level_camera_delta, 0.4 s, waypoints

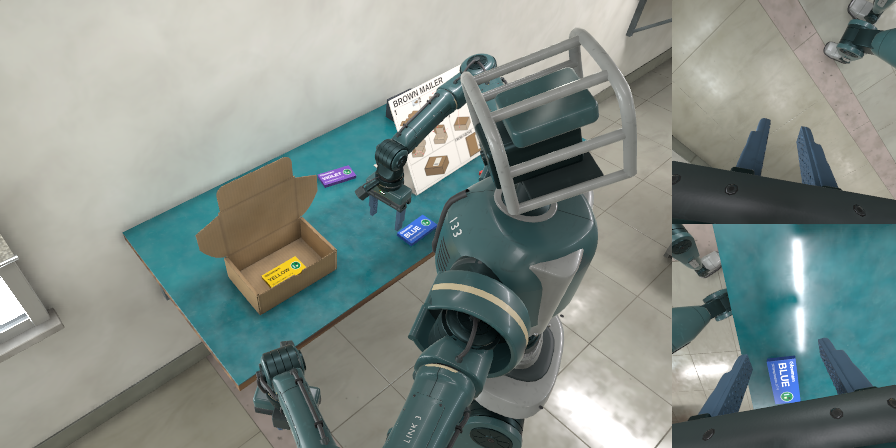R 131 999 1001, 1 100 1, -74 0 67, 72. L -84 999 446, 1 100 -1, 98 -1 -19, 30. Base. Camera 1128, 0 71 70, 100 0 0

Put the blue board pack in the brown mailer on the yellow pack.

R523500508500497499500 L500500500500500500500 B500500500
